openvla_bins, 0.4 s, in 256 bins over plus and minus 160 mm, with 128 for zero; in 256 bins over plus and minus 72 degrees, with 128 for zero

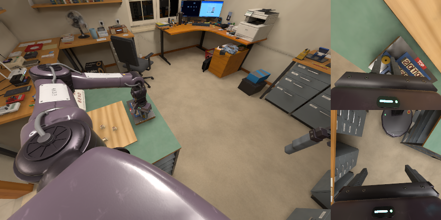R 370 126 260, 0 64 77, -82 -44 37, 110. L -146 38 757, 0 64 77, -93 -29 24, 25. Base. Head 35 50. Camera 661, 0 -64 -77

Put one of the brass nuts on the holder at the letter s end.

128 128 128 128 128 128 255 128 127 127 127 176 185 34 128 128 128 128 128
